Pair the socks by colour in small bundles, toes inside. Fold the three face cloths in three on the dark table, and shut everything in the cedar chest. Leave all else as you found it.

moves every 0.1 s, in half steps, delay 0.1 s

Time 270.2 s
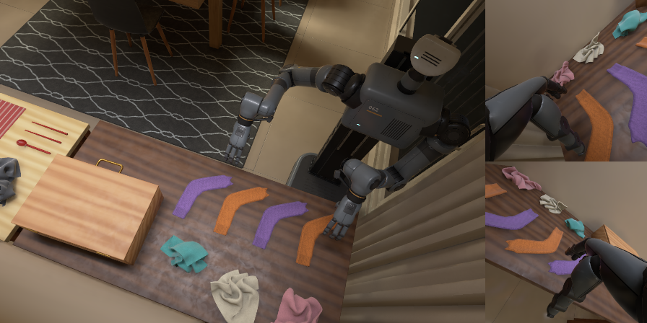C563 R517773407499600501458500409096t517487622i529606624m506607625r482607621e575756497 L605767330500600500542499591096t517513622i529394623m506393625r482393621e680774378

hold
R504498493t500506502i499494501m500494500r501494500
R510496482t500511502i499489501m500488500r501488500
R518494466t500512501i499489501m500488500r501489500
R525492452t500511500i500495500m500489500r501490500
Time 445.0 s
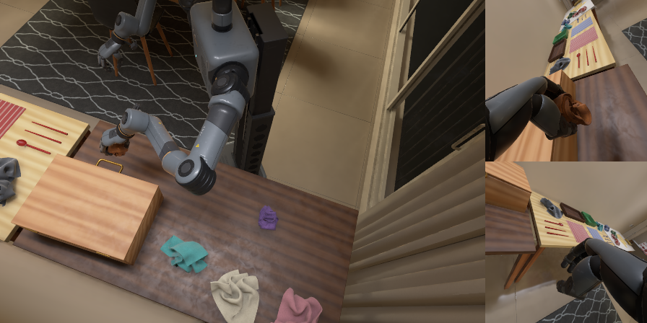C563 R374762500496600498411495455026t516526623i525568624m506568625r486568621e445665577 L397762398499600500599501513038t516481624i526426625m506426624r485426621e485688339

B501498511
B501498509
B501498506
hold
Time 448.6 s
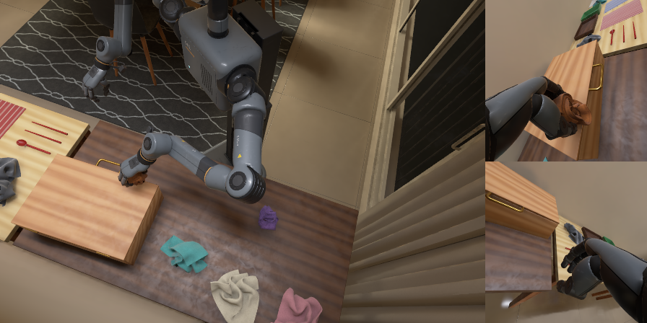C563 R368761458496600497428495431026t516526623i525568624m506568625r486568621e415664553 L419761367498600500591502541038t516481624i526426625m506426624r485426621e523687335

B502499514
B502499512
B502499510
B501499508
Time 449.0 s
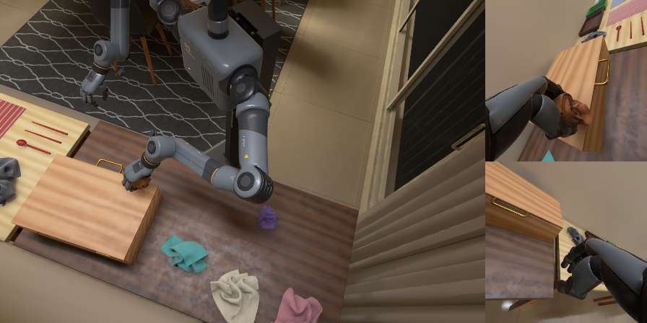C563 R368761453496600496430495428026t516526623i525568624m506568625r486568621e412664550 L422761364498600499590502544038t516481624i526426625m506426624r485426621e526687336

B501499506
hold
B501499501
B501499502
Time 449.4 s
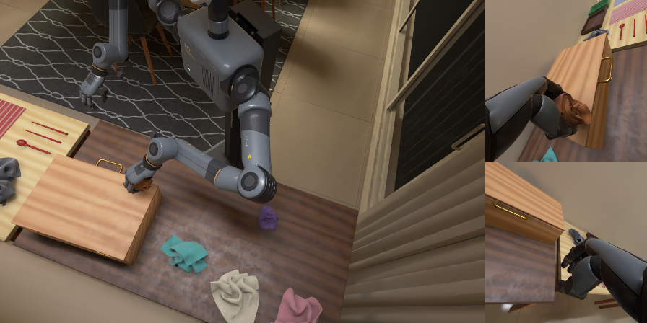C563 R368761451496600496432495427026t516526623i525568624m506568625r486568621e410664547 L424761363498600499589502546038t516481624i526426625m506426624r485426621e529687336

B501499505
B501499508
B501499511
B501499513
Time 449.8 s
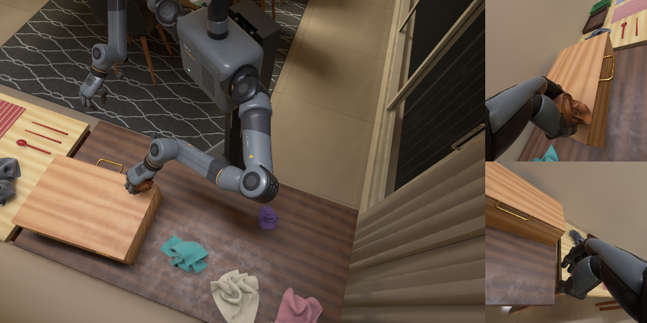C563 R368761448496600496433495426026t516526623i525568624m506568625r486568621e409664546 L425761361498600499588502547038t516481624i526426625m506426624r485426621e530687336

B502499514
B502499515
B502499517
B502499518
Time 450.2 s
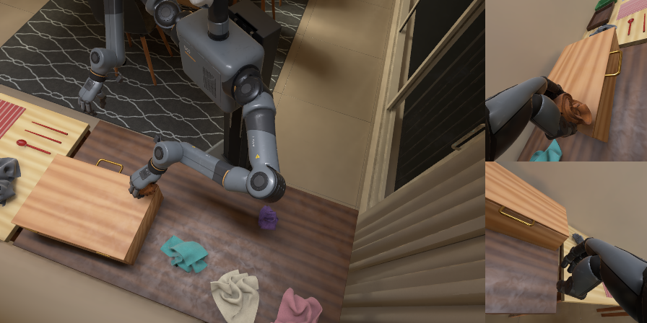C563 R369761441497600496436495423026t516526623i525568624m506568625r486568621e405664540 L430761357498600499586502552038t516481624i526426625m506426624r485426621e537687337

B502499517
B502499516
B502499515
B501499514
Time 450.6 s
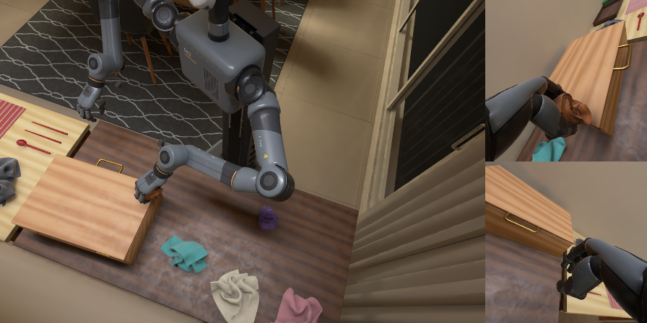C563 R370761434497600496440495420026t516526623i525568624m506568625r486568621e400664535 L435761353498600499583502556038t516481624i526426625m506426624r485426621e542687338

B501499512
B502499509
B502499507
B501499506
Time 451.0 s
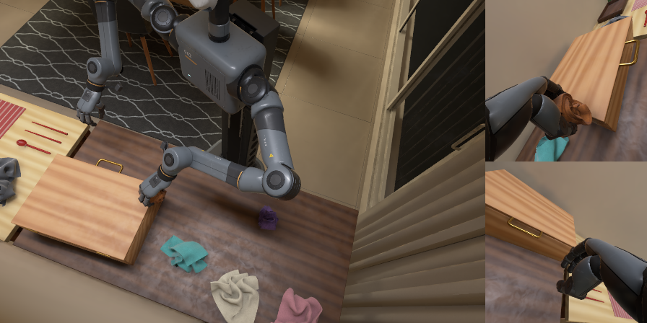C563 R370761429497600496443495418026t516526623i525568624m506568625r486568621e398664531 L438761350498600499581502558038t516481624i526426625m506426624r485426621e546687339

hold
B500499501
B500499502
B501499505
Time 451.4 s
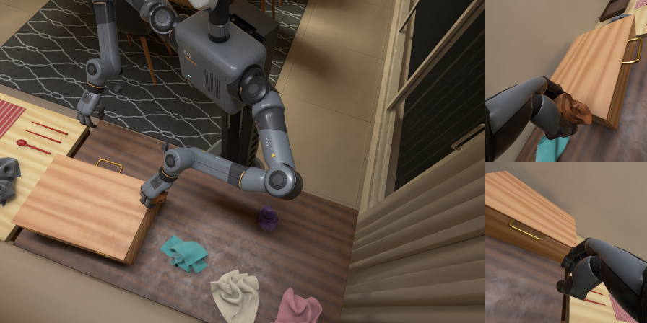C563 R371761428497600496444495418026t516526623i525568624m506568625r486568621e397664530 L439761350498600499581502559038t516481624i526426625m506426624r485426621e547687339

B501499508
B501499512
B502499514
B502499515
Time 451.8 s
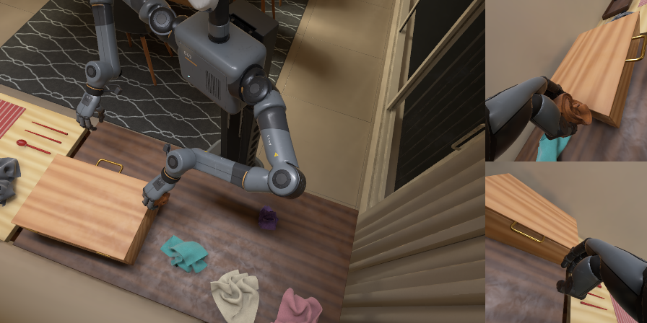C563 R371761424497600496446495416026t516526623i525568624m506568625r486568621e395664527 L442761347498600499579502561038t516481624i526426625m506426624r485426621e550687340

B502499516
B502499517
B502499517
B501499517
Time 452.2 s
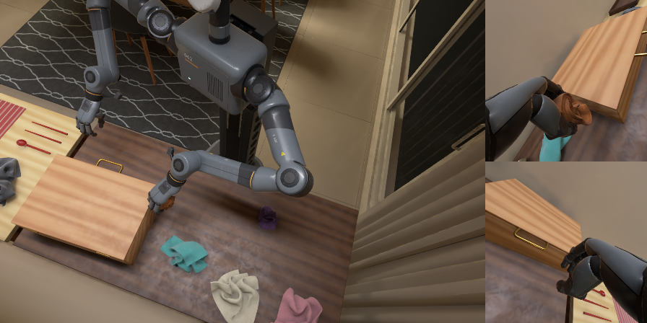C563 R373761417497600496450495413026t516526623i525568624m506568625r486568621e392664520 L448761344498600499576502565038t516481624i526426625m506426624r485426621e556687342

B501499516
B502499514
B502499513
B502499512
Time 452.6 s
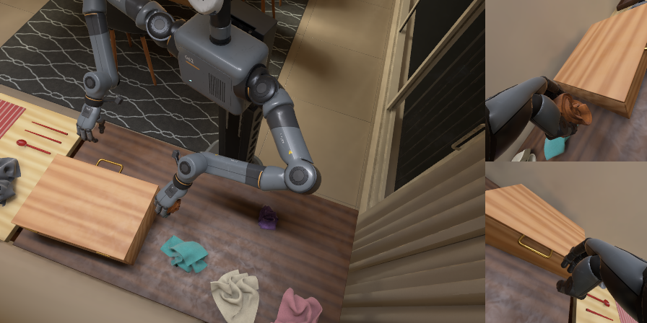C563 R375761410497600495454495411026t516526623i525568624m506568625r486568621e389664515 L453761341498600499573502569038t516481624i526426625m506426624r485426621e561687344

B501499510
B501499507
B501499505
R502504508
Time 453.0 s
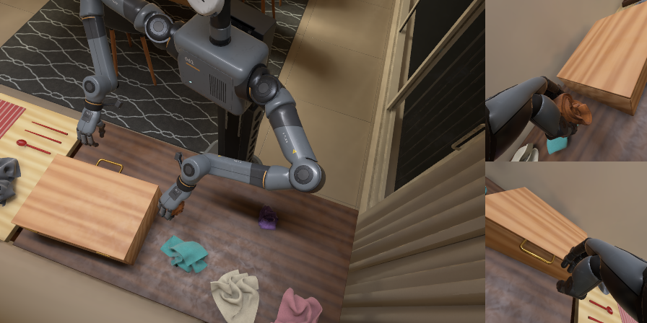C563 R376761407498600495456495410026t516526623i525568624m506568625r486568621e388664512 L456761339498600499571502570038t516481624i526426625m506426624r485426621e564687345

B500499503
B501499506
B501499512
B502499518
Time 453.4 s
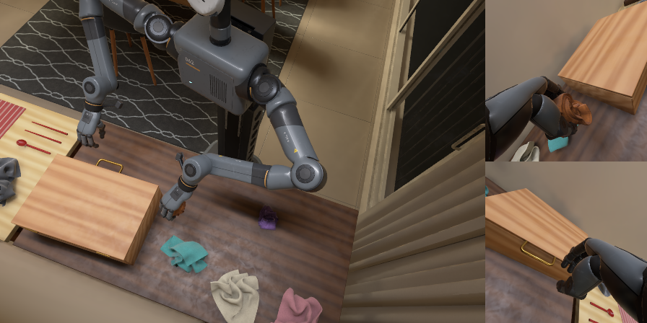C563 R377761405498600495457495410026t516526623i525568624m506568625r486568621e387664511 L457761339499600499570502571038t516481624i526426625m506426624r485426621e565687346

B502499522
R502504504 B502499525
B502500527
B503500526
